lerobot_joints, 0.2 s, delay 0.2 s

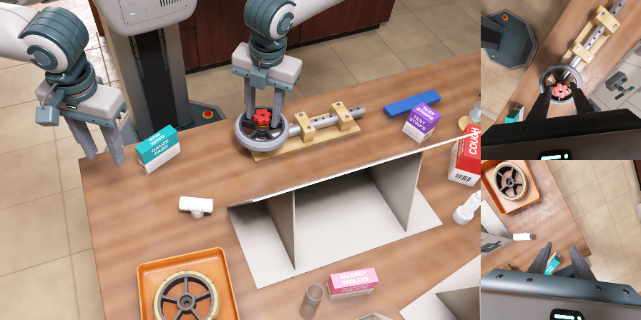R joints 126 43 -115 99 -65 87 95, 595 -269 179, 0 1 -100, -70 -71 -1, 48. L joints 101 24 -88 97 -79 95 -159, 595 71 113, 0 0 -100, 80 61 0, 48. Torso joints 605. Camera 1137 -266 806, -53 27 -80, 46 89 0
{"right_j1.pos": 125.5, "right_j2.pos": 42.9, "right_j3.pos": -114.7, "right_j4.pos": 99.3, "right_j5.pos": -65.1, "right_j6.pos": 86.6, "right_j7.pos": 94.9, "right_grip.pos": 37, "left_j1.pos": 101.0, "left_j2.pos": 24.0, "left_j3.pos": -87.9, "left_j4.pos": 97.2, "left_j5.pos": -79.3, "left_j6.pos": 95.2, "left_j7.pos": -158.9, "left_grip.pos": 38, "t1.pos": 604.9}

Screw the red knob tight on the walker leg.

{"right_j1.pos": 125.5, "right_j2.pos": 42.9, "right_j3.pos": -114.7, "right_j4.pos": 99.3, "right_j5.pos": -65.1, "right_j6.pos": 86.6, "right_j7.pos": 94.9, "right_grip.pos": 37, "left_j1.pos": 102.0, "left_j2.pos": 23.9, "left_j3.pos": -89.5, "left_j4.pos": 97.2, "left_j5.pos": -78.5, "left_j6.pos": 94.1, "left_j7.pos": -131.0, "left_grip.pos": 38, "t1.pos": 604.9}
